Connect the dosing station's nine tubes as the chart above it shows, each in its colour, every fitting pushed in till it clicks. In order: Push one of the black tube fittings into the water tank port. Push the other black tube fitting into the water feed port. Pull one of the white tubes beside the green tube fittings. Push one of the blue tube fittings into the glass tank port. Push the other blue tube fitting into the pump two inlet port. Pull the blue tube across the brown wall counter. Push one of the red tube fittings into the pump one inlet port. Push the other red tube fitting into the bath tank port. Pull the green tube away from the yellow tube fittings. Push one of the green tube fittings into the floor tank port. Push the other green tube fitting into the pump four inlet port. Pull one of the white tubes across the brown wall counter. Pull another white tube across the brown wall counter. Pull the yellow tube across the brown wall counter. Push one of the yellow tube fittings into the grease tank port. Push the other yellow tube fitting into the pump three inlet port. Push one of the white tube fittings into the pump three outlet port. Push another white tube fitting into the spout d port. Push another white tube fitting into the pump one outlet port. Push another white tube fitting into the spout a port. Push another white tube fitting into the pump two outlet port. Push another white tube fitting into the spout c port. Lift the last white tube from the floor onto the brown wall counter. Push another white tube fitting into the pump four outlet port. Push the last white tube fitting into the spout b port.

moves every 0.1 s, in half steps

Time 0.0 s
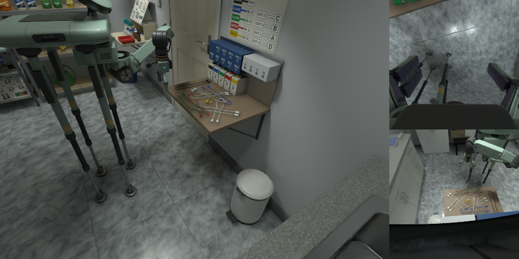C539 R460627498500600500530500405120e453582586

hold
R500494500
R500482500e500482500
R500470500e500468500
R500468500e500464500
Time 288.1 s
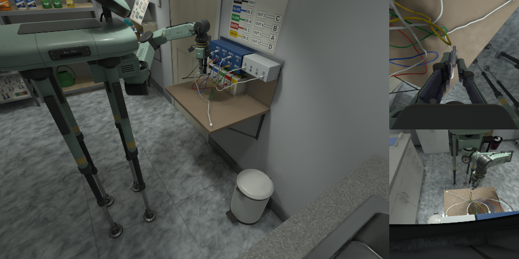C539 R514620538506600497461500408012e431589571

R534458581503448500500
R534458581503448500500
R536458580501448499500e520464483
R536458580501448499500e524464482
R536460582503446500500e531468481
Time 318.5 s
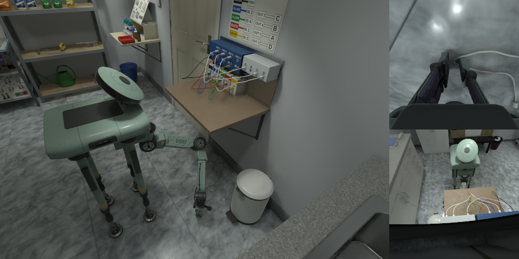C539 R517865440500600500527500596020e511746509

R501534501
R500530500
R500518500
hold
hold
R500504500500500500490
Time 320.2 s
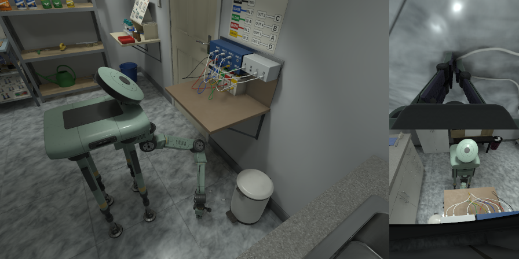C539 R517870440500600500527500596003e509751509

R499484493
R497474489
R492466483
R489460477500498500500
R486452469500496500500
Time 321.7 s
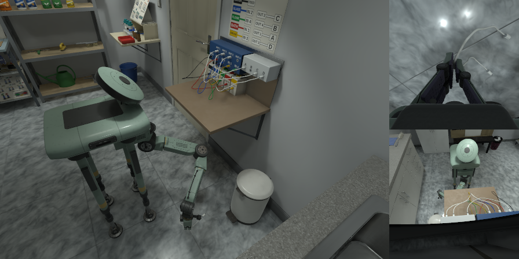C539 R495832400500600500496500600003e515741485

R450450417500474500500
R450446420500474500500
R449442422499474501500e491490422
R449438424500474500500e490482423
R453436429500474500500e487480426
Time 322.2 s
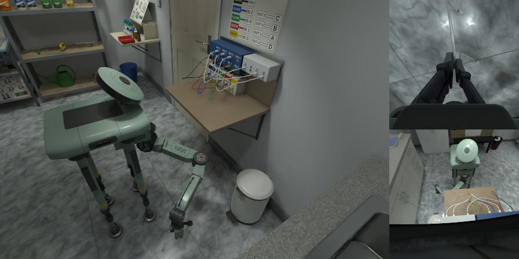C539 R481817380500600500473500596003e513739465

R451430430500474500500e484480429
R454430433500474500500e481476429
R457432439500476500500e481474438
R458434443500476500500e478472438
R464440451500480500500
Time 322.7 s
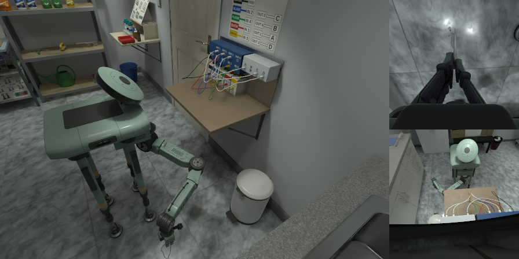C539 R470799364500600501452499588003e508733447

R468446459499482501500
R474452464499484501500
R478460471500488500500
R482468476500490500500
R486476483500492500500
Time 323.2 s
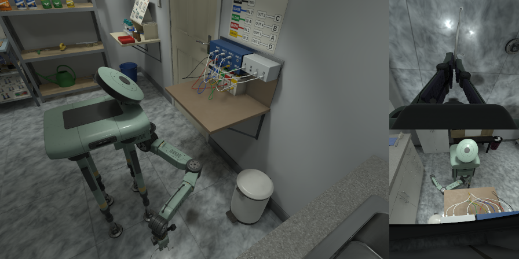C539 R463789356500600501442499581003e503728437

R492484489
R496490493499498499500
hold
hold
hold
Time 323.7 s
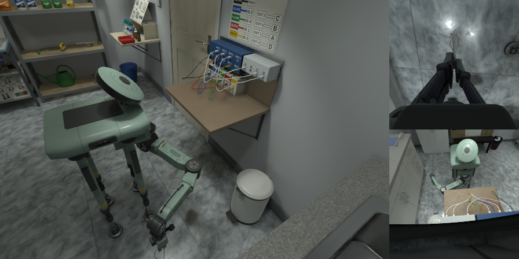C539 R463787355500600500441500580003e502727436

hold
hold
hold
hold
hold
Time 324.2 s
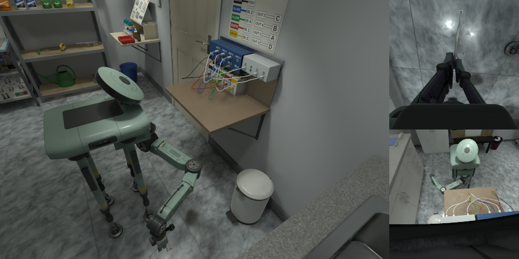C539 R463787355500600500441500580003e502727436

hold
hold
R500494500e501490501
R500488500e500482500
R500480500e500480500
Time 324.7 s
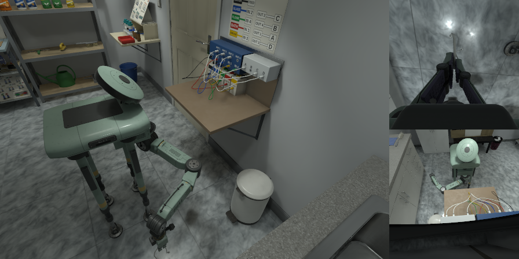C539 R463785355500600500441500580003e503725436

R500476500e500474500
R500470500e500468500
R500462500e500460500
R500456500e500456500
R500450500e500452500
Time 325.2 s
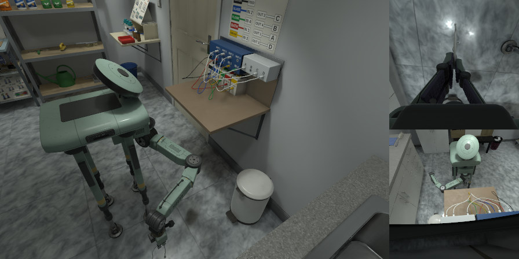C539 R463776355500600500441500580003e502717436

R500444500e500448500
R500442500e500448500
R500446500e500450500
R500452500e500452500
R500452500e500452500
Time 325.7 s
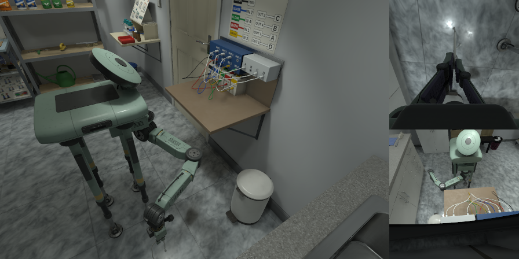C539 R463761355500600500441500580003e503703436

R500452500e500452500
R500454500e500454500
R500454500e500454500
R500454500e500454500
R500454500e500454500
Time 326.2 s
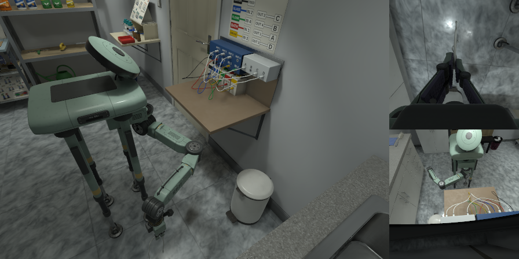C539 R463749355500600500441500580003e503691436

R500456500e500454500
R500454500e500454500
R500456500e500456500
R500456500e500456500
R500454500e500456500
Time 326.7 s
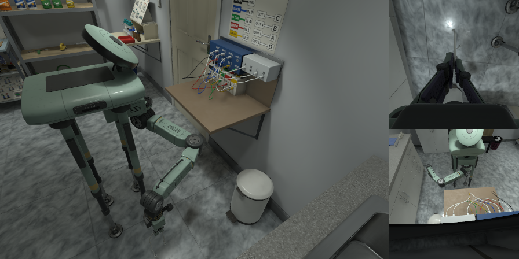C539 R463738355500600500441500580003e503679436

R500456500e500456500
R500458500e500456500
R500456500e500456500
R500456500e500456500
R500454500e500456500
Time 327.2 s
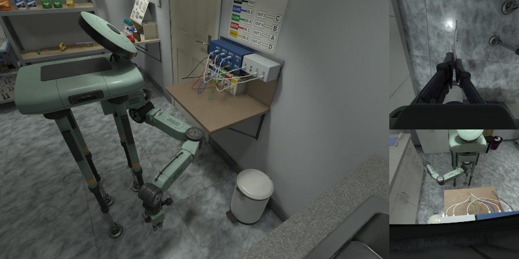C539 R463726355500600500441500580003e503668436

R500458500e500458500
R500458500e500460500
R500460500e500460500
R500462500e500460500
R500460500e500460500
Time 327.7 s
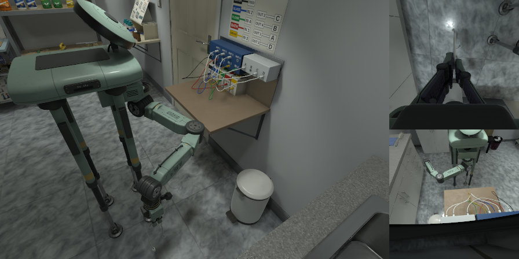C539 R463715355500600500441500580003e503657436

R500462500e500462500
R500462500e500462500
R500462500e500462500
R500460500e500462500
R500460500e500460500
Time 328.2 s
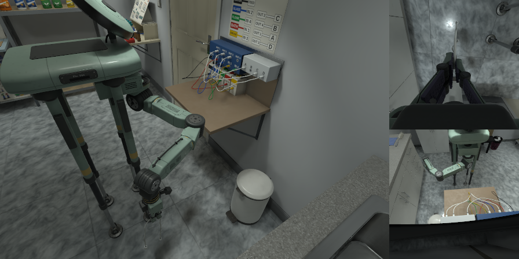C539 R463705355500600500441500580003e503647436

R500462500e500460500
R500462500e500460500
R500462500e500462500
R500460500e500462500
R500462500e500464500
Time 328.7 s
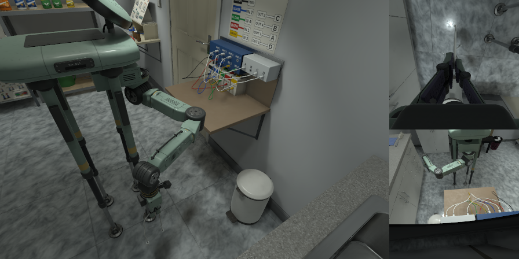C539 R463695355500600500441500580003e503637436

R500464500e500464500
R500466500e500464500
R500470500e500466500
R500476500e499470499
R500482500e499478499
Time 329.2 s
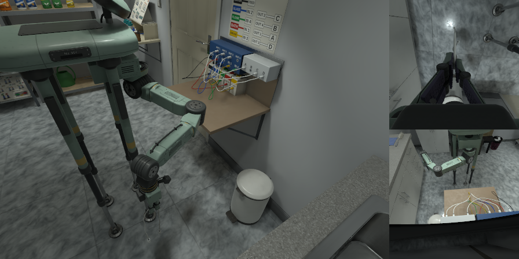C539 R463687355500600500441500580003e503628436

R500490500e499490499
R499498501e500498500
hold
R500498500
hold
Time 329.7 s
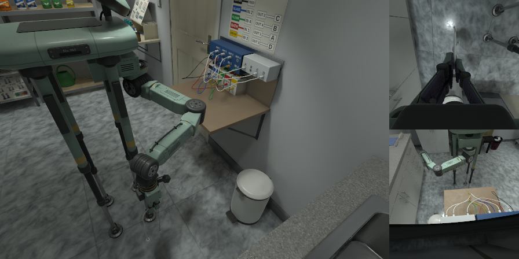C539 R463687355500600500441500580003e503627436

hold
hold
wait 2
R501496501500498500500
R504490501500496500500
R507482504500494500500
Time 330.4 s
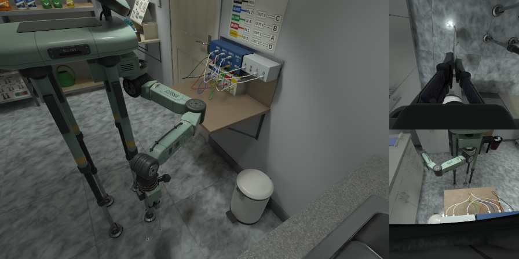C539 R463686355500600500440500580003e503626436

R510474504499492501500
R514464506499488501500
R520454509499484501500
R525442512500480500500
R528434512499476501500e513464519
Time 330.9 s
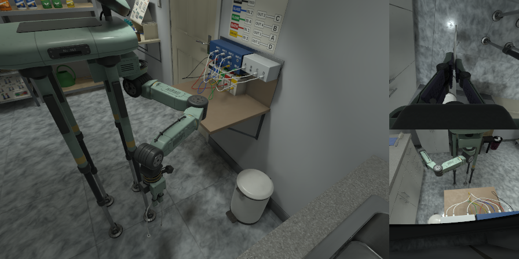C539 R467676357500600499430501572003e505622439

R531424515499472501500
R537414517499470501500
R539408520499468501500
R544404522499464501500e512452533
R545402526499464501500e509426538
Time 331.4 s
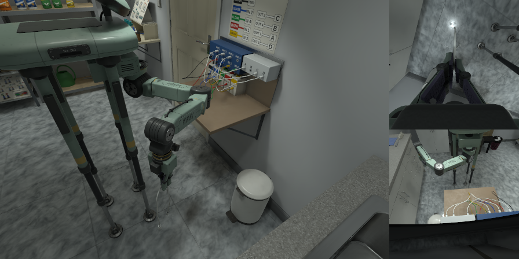C539 R477653362499600496413501549003e509611446

R545404529497464500500e507418544
R545406532497464500500e505432545
R548408535497464500500e504446544
R549412542497464500500e504454547
R549414547497464500500e502456548
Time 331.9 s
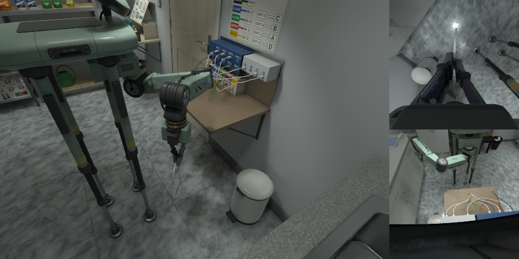C539 R489629370501600493402502518003e510594458

R552420553497466500500e502460554
R553422557497464500500e501462555
R553428563499464499500e499464559
R552434567499464499500e496466562
R553438574499464499500e495468566
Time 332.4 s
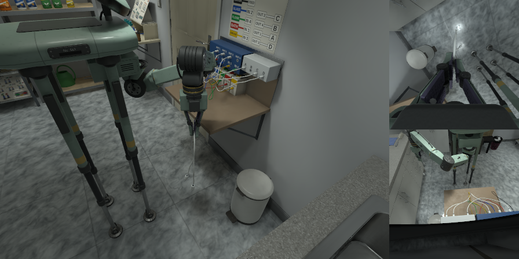C539 R503609386504600491401503486003e510585473

R553442577499464499500
R550446580497464497500
R547452583497462497500
R544458583499462499500
R541462583500460500500e484478566
